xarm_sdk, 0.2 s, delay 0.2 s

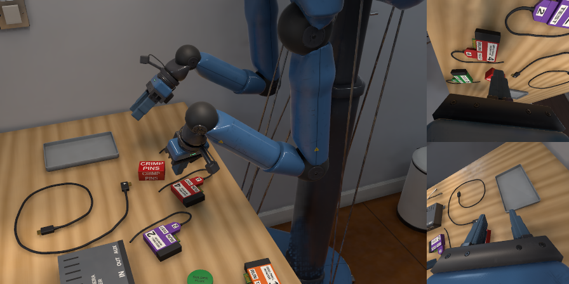R 448 -110 954, 74 19 -65, 7 -97 -21, 50. L 353 131 911, 23 -37 -90, 92 39 8, 0. Base. Camera 435 1099 1650, -15 -81 -56, -98 18 1
right.set_servo_cartesian([447.8, -110.1, 954.2, -161.8, -47.1, -9.6])
right.set_gripper_position(448)
left.set_servo_cartesian([353.1, 131.1, 911.3, 175.1, 25.8, 110.9])
left.set_gripper_position(0)
base.move(0.0, 0.0, 0.0)

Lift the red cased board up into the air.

right.set_servo_cartesian([447.7, -110.1, 954.2, -161.8, -47.1, -9.6])
left.set_servo_cartesian([326.6, 152.5, 887.9, 177.6, 25.5, 111.9])
left.set_gripper_position(362)
